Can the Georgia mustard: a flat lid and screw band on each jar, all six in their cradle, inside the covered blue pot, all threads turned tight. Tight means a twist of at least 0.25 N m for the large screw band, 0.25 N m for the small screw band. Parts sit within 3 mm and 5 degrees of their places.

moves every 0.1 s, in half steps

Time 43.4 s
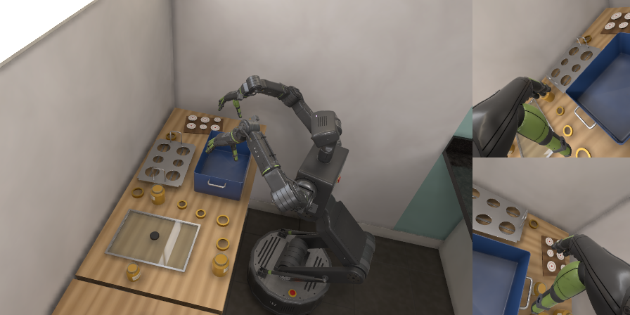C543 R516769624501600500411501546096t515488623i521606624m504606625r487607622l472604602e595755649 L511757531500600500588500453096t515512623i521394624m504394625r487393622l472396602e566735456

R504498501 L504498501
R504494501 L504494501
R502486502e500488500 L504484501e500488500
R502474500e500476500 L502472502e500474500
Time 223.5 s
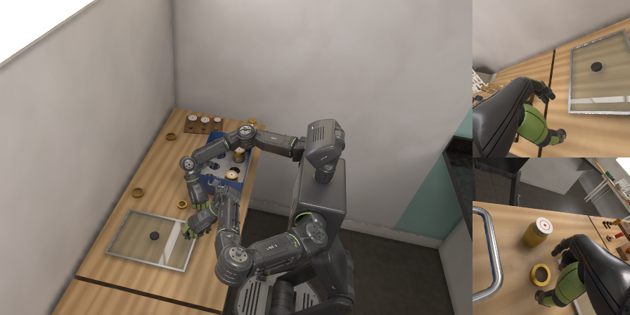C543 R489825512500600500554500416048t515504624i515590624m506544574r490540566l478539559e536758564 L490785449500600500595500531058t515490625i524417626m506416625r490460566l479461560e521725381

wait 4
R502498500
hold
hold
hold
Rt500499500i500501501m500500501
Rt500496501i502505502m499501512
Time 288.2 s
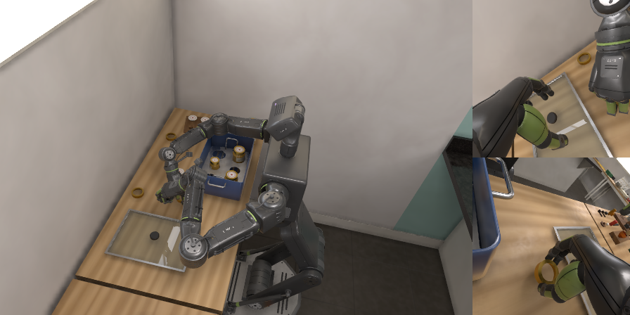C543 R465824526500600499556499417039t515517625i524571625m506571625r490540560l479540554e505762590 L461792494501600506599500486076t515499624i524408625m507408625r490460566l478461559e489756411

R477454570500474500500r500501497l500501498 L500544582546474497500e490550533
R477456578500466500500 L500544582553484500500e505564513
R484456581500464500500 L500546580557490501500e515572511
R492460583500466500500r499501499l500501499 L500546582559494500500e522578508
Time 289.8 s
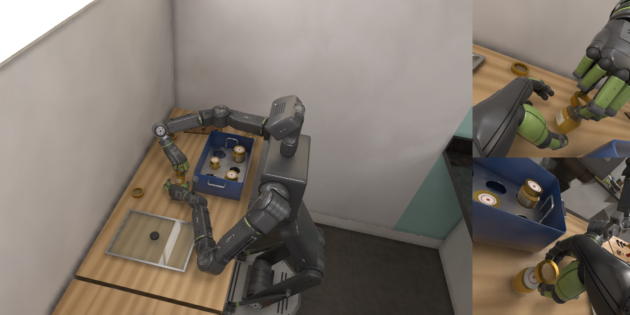C543 R460812558500600500581500442039t515517624i524571625m506571625r490542556l478542551e506755594 L459822546497543590600500503076t515499624i524408625m507408625r490460566l478461559e506804430

hold
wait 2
R504498497 L500498498
hold
hold
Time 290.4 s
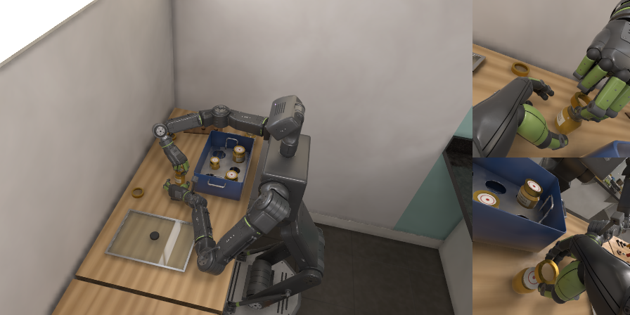C543 R460812557500600500581500442039t515517624i524571625m506571625r490542556l478542551e506755594 L458822546497543590600500503076t515499624i524408625m507408625r490460566l478461559e506804430

hold
L502504512
Rt501531492r500501500 L503512524
L504520540
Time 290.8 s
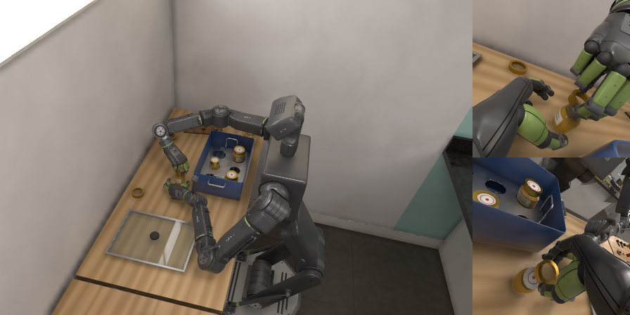C543 R460812557500600500581500442039t515517624i524571625m506571625r490543556l478542551e506755594 L458824549497543590600500503076t515499624i524408625m507408625r490460566l478461559e506805433

L502524549498502500500
L502518551
L501510545
L501506535
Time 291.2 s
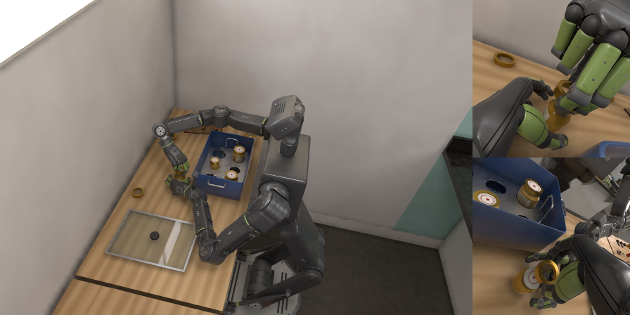C543 R460812558500600500581500442039t514517624i524571625m506571625r490543556l478542551e506755594 L458828560498544590600500502076t515499624i524408625m507408625r490460566l478461559e506808443

L500504522
L502502510
L503498504
hold
hold
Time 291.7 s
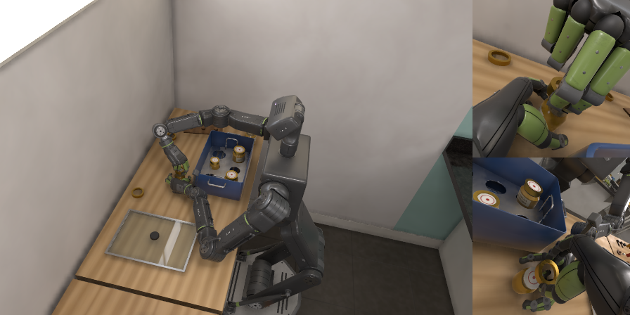C543 R460812558500600500581500442039t514517624i524571625m506571625r490543556l478542551e506755594 L458829562498544590600500502076t515499624i524408625m507408625r490460566l478461559e506809447

Lt500493500i500506500m500506500
L502498498t500487500i500512500m500512500
Lt500488500i500512500m500512500
Lt500489500i500512500m500512500e494496499
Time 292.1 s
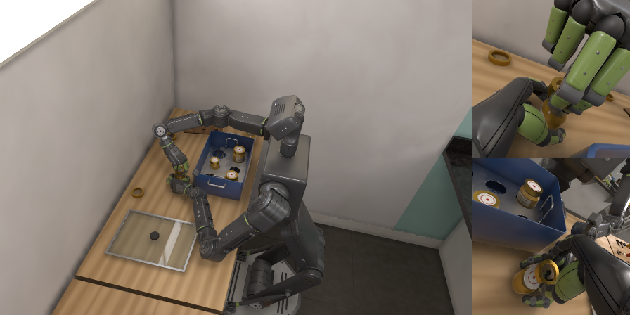C543 R460812558500600500581500442039t514517624i524571625m506571625r490543556l478542551e506755594 L458829562498544590600500502053t515487624i524420625m507419625r490460566l478461559e506809446

Lt500490500i500512500m500512500
Lt500491500i500512500m500502500
Lt500496499i499501499m499502499r500500499
Rt503531492 Lt501483497i499505498m499506497r500500497l501500498
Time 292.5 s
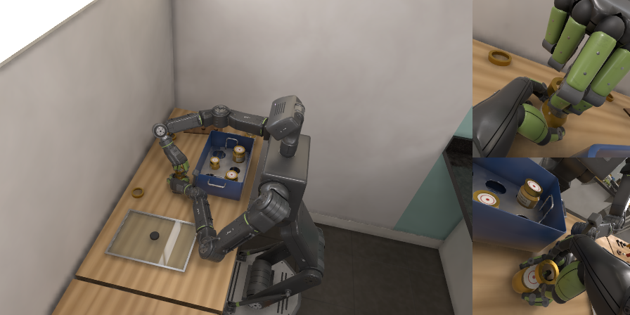C543 R460812558500600500581500442039t514517624i524571625m506571625r490543556l478542551e506755594 L458829562498544590600500502047t515485625i524424626m506423625r490460566l478461559e506808446

Lt502473493i498511497m499513496
Lt502471493i499513497m500514496r500500497l501500497
Lt502470492i498516497m500516496r500500497
Lm500517496r500500497l501500498
R502498500 Lr500500497l500500498
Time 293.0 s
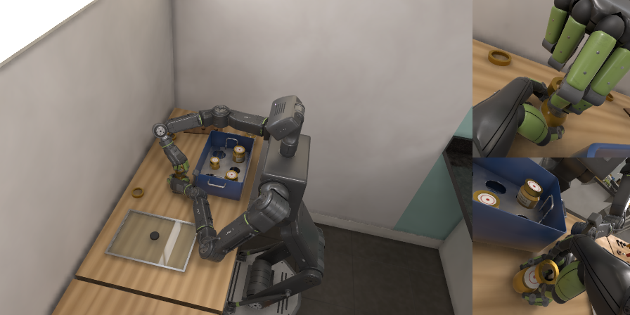C543 R460812558500600500581500442039t514517624i524571625m506571625r490543556l478542551e506755594 L458829562498544590600500502044t515483624i523425625m506423625r490460561l479461556e506808446

R501498506 Li499515497r500500497l500500498
R500500510
R501502514 Lr500499497l500499498
R503502514502498502500
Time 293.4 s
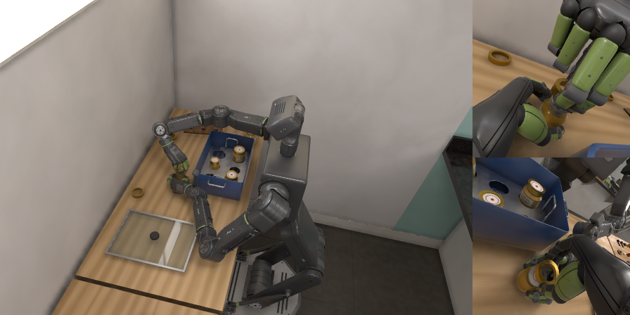C543 R459813560500600500581500442039t514517624i524571625m506571625r490543556l478542551e506755594 L458829562498544590600500502043t515483624i524425625m507423625r491460558l479460553e506808446

R507504507509498513500e508488521
R514506497515500524500 Lr499499499l500499498
R517510493518500527500
R513510491517500523500
